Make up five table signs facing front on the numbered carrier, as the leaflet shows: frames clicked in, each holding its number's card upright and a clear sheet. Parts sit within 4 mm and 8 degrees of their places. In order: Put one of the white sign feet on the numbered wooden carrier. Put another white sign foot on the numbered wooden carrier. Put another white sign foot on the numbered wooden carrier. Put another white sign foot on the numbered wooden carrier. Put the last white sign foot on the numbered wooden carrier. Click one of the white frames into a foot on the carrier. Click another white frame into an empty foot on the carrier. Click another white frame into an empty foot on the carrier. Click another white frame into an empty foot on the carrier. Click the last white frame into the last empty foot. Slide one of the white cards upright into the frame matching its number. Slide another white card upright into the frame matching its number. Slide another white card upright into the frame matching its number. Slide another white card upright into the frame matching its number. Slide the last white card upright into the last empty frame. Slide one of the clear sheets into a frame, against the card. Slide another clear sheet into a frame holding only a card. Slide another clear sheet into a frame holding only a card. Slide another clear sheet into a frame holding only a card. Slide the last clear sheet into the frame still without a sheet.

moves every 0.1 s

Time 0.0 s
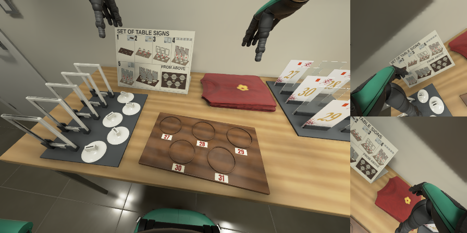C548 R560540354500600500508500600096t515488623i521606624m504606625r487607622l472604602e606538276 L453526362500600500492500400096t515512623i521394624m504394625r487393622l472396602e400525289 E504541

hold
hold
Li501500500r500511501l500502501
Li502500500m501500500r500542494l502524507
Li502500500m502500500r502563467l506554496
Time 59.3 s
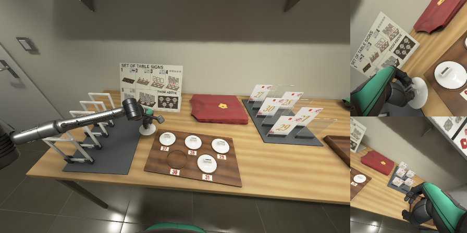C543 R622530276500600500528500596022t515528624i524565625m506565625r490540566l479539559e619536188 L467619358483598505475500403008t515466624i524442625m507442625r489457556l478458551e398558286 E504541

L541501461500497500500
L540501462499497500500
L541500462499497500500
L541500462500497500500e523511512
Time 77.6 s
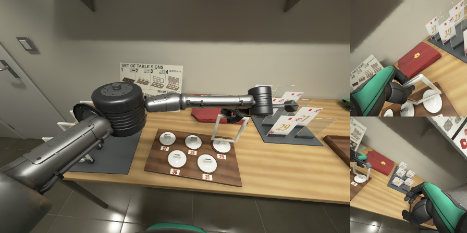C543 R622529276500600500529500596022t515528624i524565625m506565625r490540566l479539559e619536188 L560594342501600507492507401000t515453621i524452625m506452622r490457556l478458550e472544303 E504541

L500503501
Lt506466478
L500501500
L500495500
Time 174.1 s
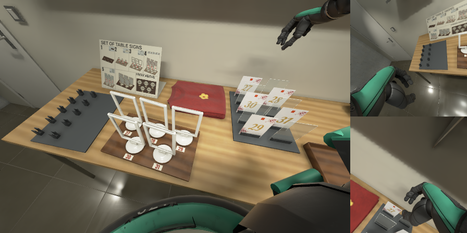C550 R610553389491598516518486597022t515528624i524565625m506565625r490540566l479539559e621531274 L371527252500600499547499412022t515472624i524435625m506435625r490460566l479461560e389537170 E483548

R512574559504507493500
R509570546503505492500
R506561533502504492500
R504549522502503493500
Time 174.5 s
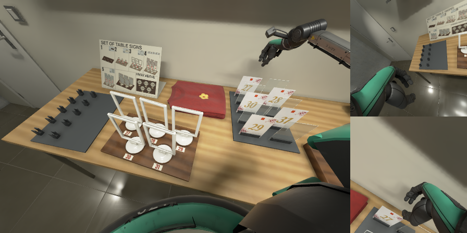C550 R614579406501598518522482596022t515528624i524565625m506565625r490540566l479539559e614538288 L371527252500600499547499412022t515472624i524435625m506435625r490460566l479461560e389537170 E483548

R502532513502501495500
R501516506
hold
hold
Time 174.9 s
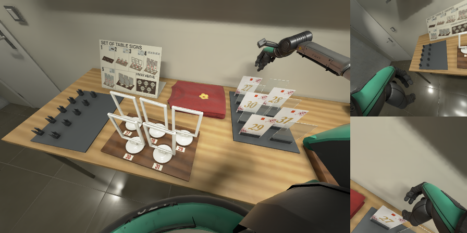C550 R614586409504598519522480596022t515528624i524565625m506565625r490540566l479539559e611540291 L371527252500600499547499412022t515472624i524435625m506435625r490460566l479461560e389537171 E483548

R500500499
hold
R500502500
R499511499
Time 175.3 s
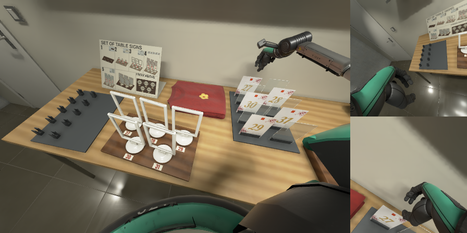C550 R614586409504598520522480595022t515528624i524565625m506565625r490540566l479539559e611540291 L371527252500600499547499412022t515472624i524435625m506435625r490460566l479461560e389537171 E483548

R498521498
R498528498
R497529499t500502500i500497500m500497500
R498527499500501499500t500504500i500495500m500495500
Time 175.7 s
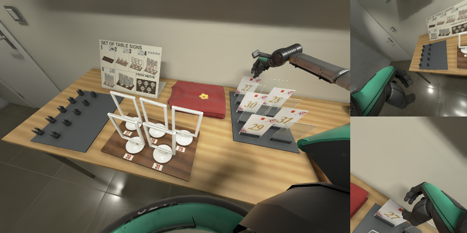C550 R613597408504598519522480596020t515529624i524563625m506564625r490540566l479539559e611543291 L371527252500600499547499412022t515472624i524435625m506435625r490460566l479461560e389537171 E483548

R499521499i500495500m500495500
R500512500500500500500t500504500i500495500m500495500
Ri500495500m500495500
Rt500503500i500494500m500495500
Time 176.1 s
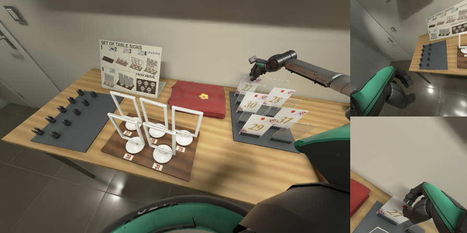C550 R613602408505598519522480595009t515534624i524557626m506557625r490540566l479539559e610544292 L371527252500600499547499412022t515472624i524435625m506435625r490460566l479461560e389537171 E483548

Rt500503501i500494500m500495500
Rt500503501i500494500m500495500
Rt500505500m500495500
Rt500506500m500497500
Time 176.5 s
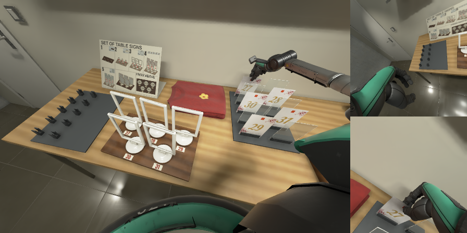C550 R613602408505598519522480595000t515538625i524551626m506552626r490540566l479539559e610544292 L371527252500600499547499412022t515472624i524435625m506435625r490460566l479461560e389537171 E483548

Rt500504499i499497499m500499499
Rt502518493i497489496m499492495r500500499l500500499
Rt505534481i494481491m498484489r500500497l501500497
Rt507544471i492476486m498478485
Rt507542472m498479486r500500497l501501497
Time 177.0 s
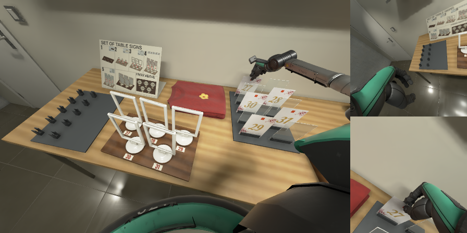C550 R613602408505598519522480595000t515541624i524550626m507550624r490540563l479539557e610544292 L371527252500600499547499412022t515472624i524435625m506435625r490460566l479461560e389537171 E483548

Rt507542473i492475487r500500497
Rr500500497l500500498
R500498499i492475486r500500497l500500498
R500488499
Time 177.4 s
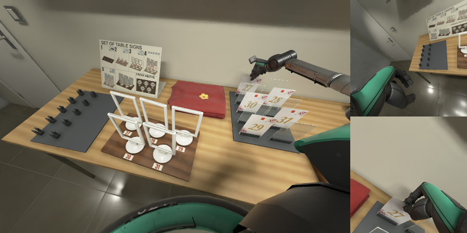C550 R613602408505598519522480595000t515541624i524549625m506550624r490540560l479540554e610544292 L371527252500600499547499412022t515472624i524435625m506435625r490460566l479461560e389537171 E483548

R500476500i492476487r500501497l500501498
R497465499
R491459497
R481455494r500501499l500501499
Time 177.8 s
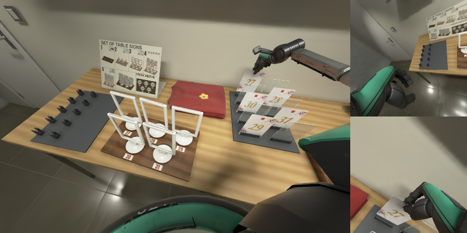C550 R612590408505598520522480595000t515541624i524550626m506550624r490541557l479541552e612541290 L371527252500600499547499412022t515472624i524435625m506435625r490460566l479461560e389537171 E483548

R472455491500501499500
R465457489499501499500
R462459488r499501499
R461460488
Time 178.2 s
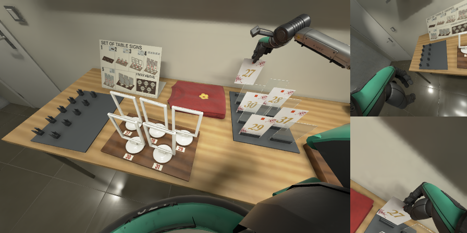C550 R599572404506598519523480595000t515541624i524550626m506550624r490542557l478542551e613538289 L371527252500600499547499412022t515472624i524435625m506435625r490460566l479461560e389537171 E483548

R459463488499501499500
R455470486
R450479485
R447486484499500499500
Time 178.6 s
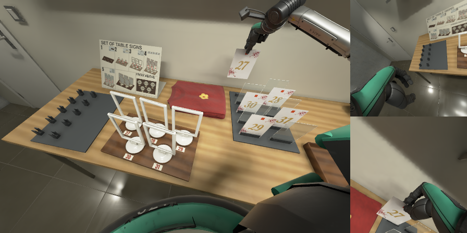C550 R582560398507598519524480595000t515541624i524550626m506550624r490542556l478542551e612536291 L371527252500600499547499412022t515472624i524435625m506435625r490460566l479461560e389537171 E483548

R446490484499501499500
R446491484499501499500e486498516
R446491484499501499500 Le499502501
R446491483499501499500
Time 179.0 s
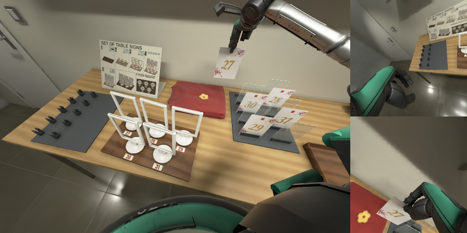C550 R560556392509598518525480595000t515541624i524550626m506550625r490542556l478542551e606536298 L371527252500600499547499412022t515472624i524435625m506435625r490460566l479461560e389537171 E483548

R445493483499501499500
R446491483499501499500
R446492483499501499500
R446492483499501499500
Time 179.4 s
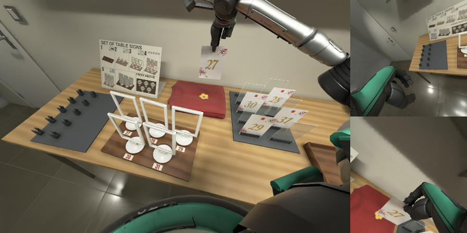C550 R539552385511598517526480595000t515541624i524550626m506550625r490542556l478542551e595536307 L371527252500600499547499412022t515472624i524435625m506435625r490460566l479461560e389537171 E483548

R446492483
R446491484499501499500e461488520
R446492483e463476516
R446491483499501499500e462469513
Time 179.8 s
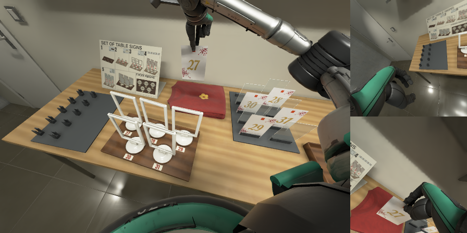C550 R517549378512598516527481594000t515541624i524550626m506550625r490542556l478542551e580531315 L371527252500600499547499412022t515472624i524435625m506435625r490460566l479461560e389537171 E483548

R447491483e460466509 Le499500500
R446491483499500499500e456464506
R446491483500501499500e454464502
R447491483500501499500e453468498
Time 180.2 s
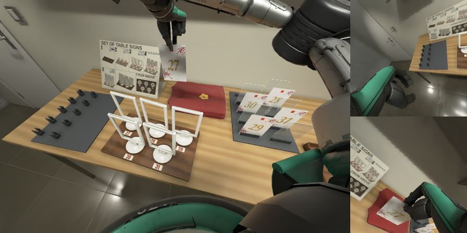C550 R495546371514598516528481594000t515541624i524550626m506550625r490542556l478542551e563517318 L371527252500600499547499412022t515472624i524435625m506435625r490460566l479461560e389537171 E483548

R447491483499501499500e450470494
R447491483e448473490
R446490483500501499500e446480487 L500499500
R446491483500501499500
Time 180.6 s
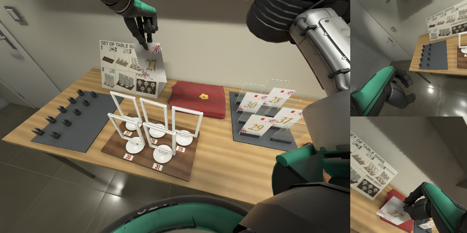C550 R474542365516598515529481594000t515541624i524550626m506550625r490542556l478542551e542507314 L371527252500600499547499412022t515472624i524435625m506435625r490460566l479461560e389537171 E483548

R446492483499501498500
R448493483e443506481
R451494484
R462499487
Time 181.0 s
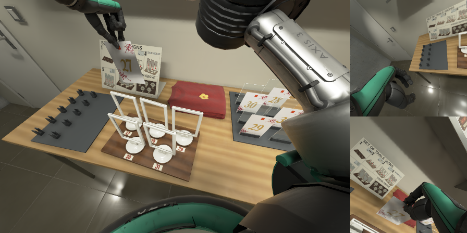C550 R453539358519597513530482594000t515541624i524550626m506550625r490542556l478542551e519508307 L371527252500600499547499412022t515472624i524435625m506435625r490460566l479461560e389537171 E483548

R475502492
R489503496
hold
hold
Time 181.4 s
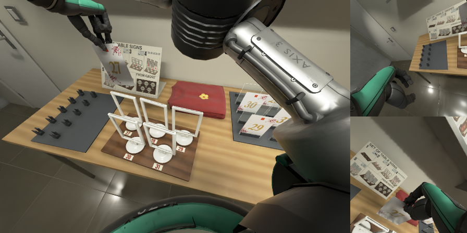C550 R446540355518597514530481594000t515541624i524550626m506550625r490542556l478542551e512509302 L371527252500600499547499412022t515472624i524435625m506435625r490460566l479461560e389537171 E483548

hold
hold
hold
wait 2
R497504496500502502500
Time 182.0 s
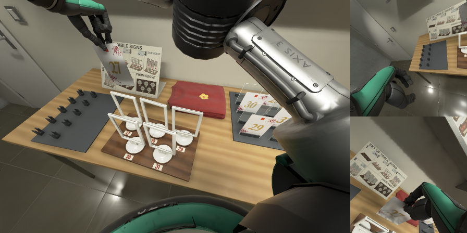C550 R446540356518597514530481594000t515541624i524550626m506550625r490542556l478542551e512509303 L371527252501600499547499412022t515472624i524435625m506435625r490460566l479461560e389537171 E483548

R494509492500503503500
R493512491
R495511493
R497510496
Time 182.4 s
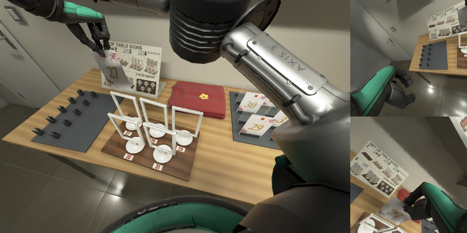C550 R444544353516598513533482593000t515541624i524550626m506550625r490542556l478542551e511510302 L371527252501600499547499412022t515472624i524435625m506435625r490460566l479461560e389537171 E483548

R499509499
R501506501
R501502501
Rt506541474m498479487r500501499
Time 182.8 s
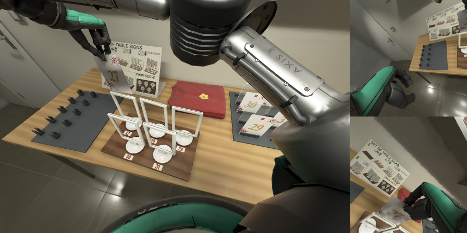C550 R443547352516598513533482593000t515541624i524550626m506550625r490542556l478542551e511512303 L371527252501600499547499412022t515472624i524435625m506435625r490460566l479461560e389537171 E483548

hold
hold
hold
hold
R501501500
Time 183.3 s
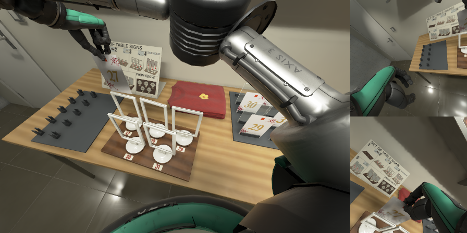C550 R443547352516598513533482593000t515541624i524550626m506550625r490543556l478542551e511512303 L371527252501600499547499412022t515472624i524435625m506435625r490460566l479461560e389537171 E483548

R501503499
R501505500
R501505501
R501505501
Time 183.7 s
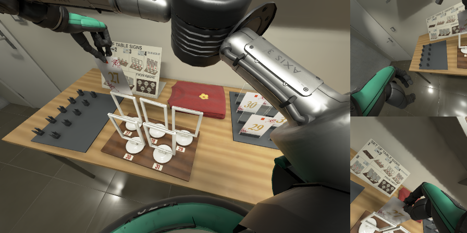C550 R444549353516598513533482593000t515541624i524550626m506550625r490543556l478542551e511512303 L371527252501600499547499412022t515472624i524435625m506435625r490460566l479461560e389537171 E483548

R500504501
R498504501
R497504500
R496504500
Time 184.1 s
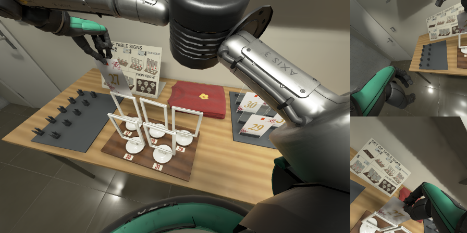C550 R443550353516598513533482593000t515541624i524550626m506550625r490543556l478542551e511513303 L371527252500600499547499412022t515472624i524435625m506435625r490460566l479461560e389537171 E483548

R497504500
R499505500
R500506500
R501506500
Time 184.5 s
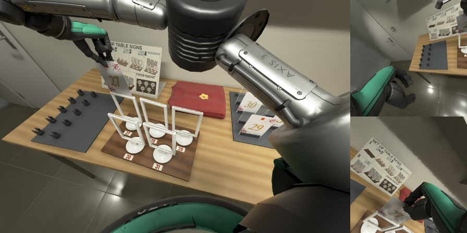C550 R442553353516598513533482593000t515541624i524550626m506550625r490543556l478542551e510514303 L371527252501600499547499412022t515472624i524435625m506435625r490460566l479461560e389537171 E483548

hold
hold
hold
R505505499501500504500
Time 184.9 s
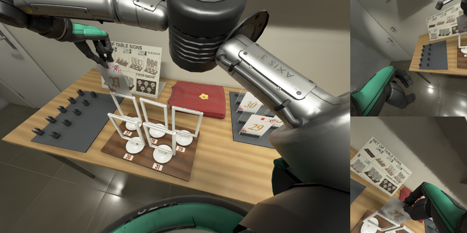C550 R443553353516598513533482593000t515541624i524550626m506550625r490543556l478542551e510514304 L371527252501600499547499412022t515472624i524435625m506435625r490460566l479461560e389537171 E483548

R510510497502500507500
R514514497502500508500
R512516497502499507500
R507523498501499505500
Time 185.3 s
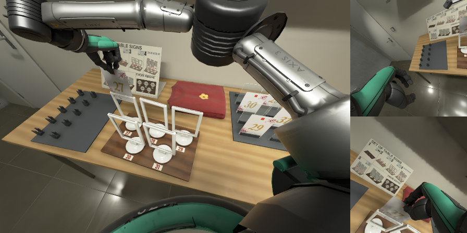C550 R447559352505598517534482592000t515541624i524550626m506550625r490543556l478542551e520515310 L371527252501600499547499412022t515472624i524435625m506435625r490460566l479461560e389537171 E483548

R502530499
R500534499e501519505
R499533500499501500500e499526504
R500530501497501501500e501525504
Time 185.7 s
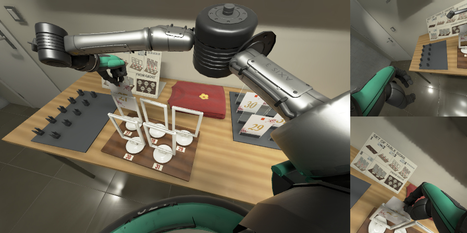C550 R447573351504599516534484592000t515541624i524550626m506550625r490543556l478542551e522523313 L371527252501600499547499412022t515472624i524435625m506435625r490460566l479461560e389537171 E483548

R501526502496500501500
R502523502
R501520500
R500512500
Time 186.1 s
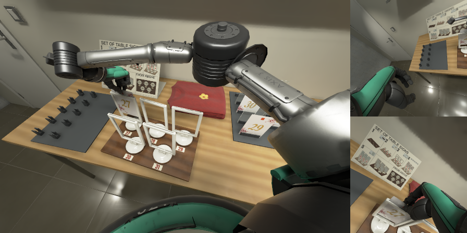C550 R447582352504599513534487593000t515541624i524550626m506550625r490543556l478542551e522529313 L371527252500600499547499412022t515472624i524435625m506435625r490460566l479461560e389537171 E483548

hold
hold
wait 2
R500501501t503523490i496487494m499489493
R499502503t500501500i500499500m500499500
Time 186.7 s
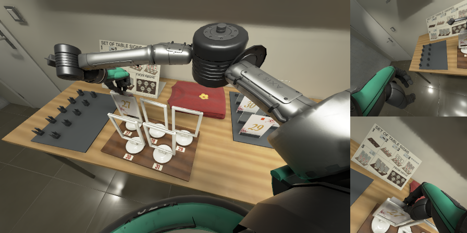C550 R447582352503599513534487593000t515540624i526549625m506550625r490543556l478542551e522529313 L371527252500600499547499412022t515472624i524435625m506435625r490460566l479461560e389537171 E483548

Rt500499500i500501500m500501500
Rt500500499i499502500m500502500
R500500500t500500499i499502500m500502499
Rt500499500i499503500m500502500
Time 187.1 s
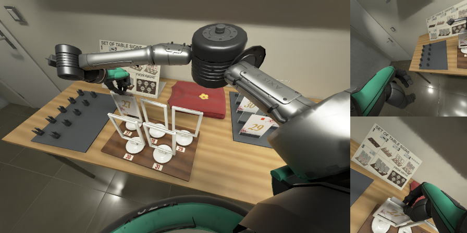C550 R447583353503599513534487593000t515538624i525552626m506553625r490543556l478542551e521529313 L371527252501600499547499412022t515472624i524435625m506435625r490460566l479461560e389537171 E483548

Rt500492500i500513500m500509500r500500503l500499502
Rt500486500i500515500m500512500r500499503l501497503
Rt501485500i499510500r500498507l501498505
Rt500495500r500499504l500499503
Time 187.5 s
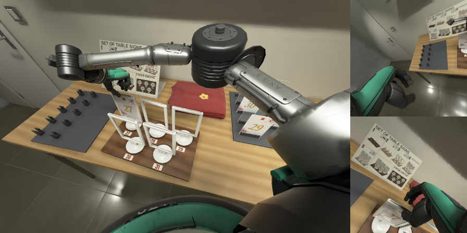C550 R447583353503599513534487593026t515524624i524566626m506565625r490541561l479539556e521530313 L371527252501600499547499412022t515472624i524435625m506435625r490460566l479461560e389537171 E483548

Rt500502500l500500502
Rt500505500r500500502l500500502
R501496501
R504485502r500500502l501500502
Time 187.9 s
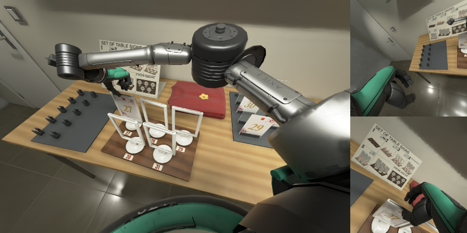C550 R447582353503599513534487593022t515528624i523566626m506565625r490541564l478539558e521529313 L371527252501600499547499412022t515472624i524435625m506435625r490460566l479461560e389537171 E483548

R512479506r500500502l501500502
R529488513501499499500
R544503521501497499500
R552512525501496500500r500499501
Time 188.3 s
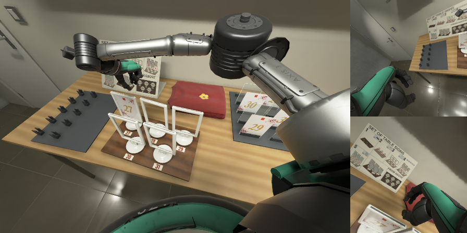C550 R460579359504599514532485594022t515528624i523566626m506565625r490541565l479539560e532526317 L371527252501600499547499412022t515472624i524435625m506435625r490460566l479461560e389537171 E483548

R553514525500496500500
R551514524500497500500
R550514523501497499500e548508504
R550515523501496499500e550507500
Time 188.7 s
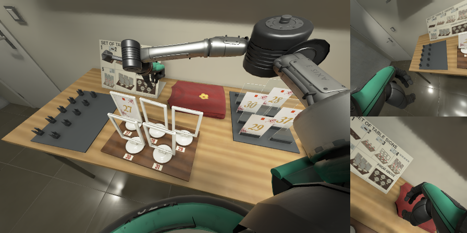C550 R480584368503599515527484595022t515528624i523566626m506565625r490540566l479539560e553527320 L371527252501600499547499412022t515472624i524435625m506435625r490460566l479461560e389537171 E483548

R549515523501495499500
R544512521
R535511516
R519505508
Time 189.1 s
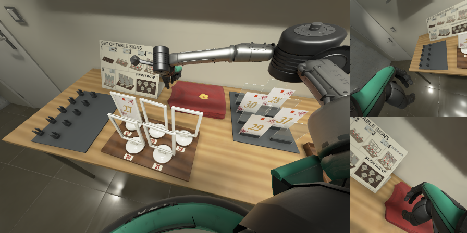C550 R496590376503599516523484596022t515528624i523566626m506565625r490540566l479539560e568530319 L371527252500600499547499412022t515472624i524435625m506435625r490460566l479461560e389537171 E483548

R506501503
hold
hold
hold
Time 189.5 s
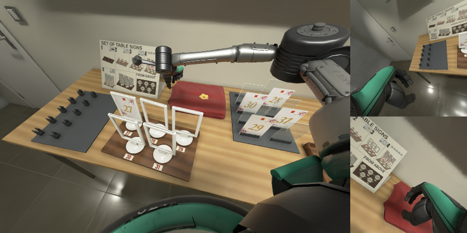C550 R497590376503599516523484596022t515528624i523566626m506565625r490540566l479539560e570530318 L371527252501600499547499412022t515472624i524435625m506435625r490460566l479461560e389537171 E483548

B494500495
B481501483
B464503468
B452504458
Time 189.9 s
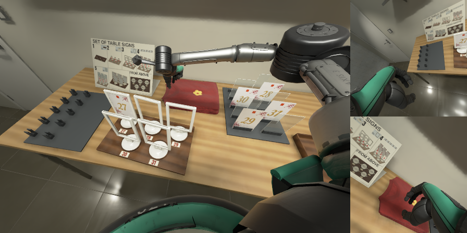C550 R497591375504599515523485596022t515528624i523566626m506565625r490540566l479539560e568530319 L371527252501600498547498412022t515472624i524435625m506435625r490460566l479461560e390537169 E483548

B448504454
B453504458
B466503469
B483501484
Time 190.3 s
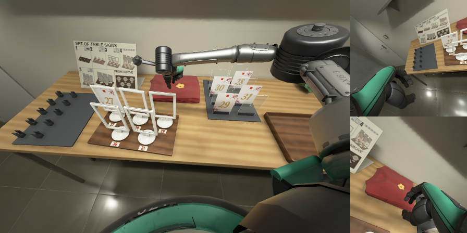C549 R496589377503599517523483596022t515528624i523566626m506565625r490540566l479539560e568530322 L371527252500600500547500412022t515472624i524435625m506435625r490460566l479461560e388538174 E483548

hold
hold
hold
hold
